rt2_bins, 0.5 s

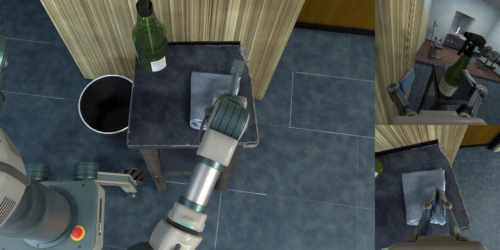R 567 222 819, 12 56 -82, 98 -20 0, 6. L 292 486 958, 98 -21 -7, -18 -95 27, 96. Camera 464 -155 1717, 0 33 -95, 100 -3 -1

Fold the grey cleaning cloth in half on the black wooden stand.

0 127 128 131 128 128 128 244 128 128 128 128 128 128 0
